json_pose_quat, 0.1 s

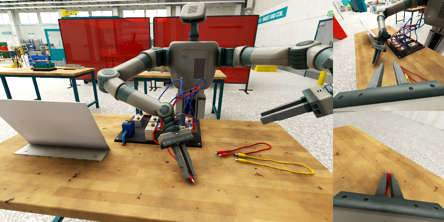R 753 -2 885, 62 41 -67, 55 -83 0, 13. L 704 236 1101, -31 -78 -55, -93 36 2, 34. Base. Camera 1271 -19 1327, -93 -12 -36, -13 99 0
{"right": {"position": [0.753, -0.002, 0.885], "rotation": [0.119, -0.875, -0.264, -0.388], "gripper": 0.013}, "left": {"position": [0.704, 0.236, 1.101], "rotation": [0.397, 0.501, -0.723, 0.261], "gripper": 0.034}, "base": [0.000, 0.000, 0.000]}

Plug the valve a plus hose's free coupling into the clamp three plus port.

{"right": {"position": [0.747, -0.007, 0.925], "rotation": [0.145, -0.889, -0.234, -0.366], "gripper": 0.000}}
